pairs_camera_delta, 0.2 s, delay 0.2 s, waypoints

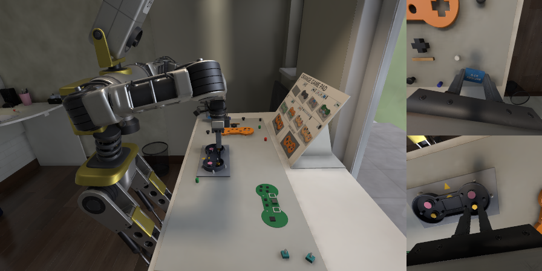R 64 33 888, 6 90 43, 9 -44 90, 18. L 48 -112 1197, 7 90 43, -94 -8 32, 41. Base. Camera 470, -7 -90 -43

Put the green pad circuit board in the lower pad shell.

R: position x=+8 y=-2 z=-22 rotation rx=-0.1 ry=-0.4 rz=-0.6 | L: position x=-3 y=-2 z=-38 rotation rx=+0.5 ry=+5.7 rz=+2.8 grip=-10 | base forward=+0 left=+0 turn_left=+0.0
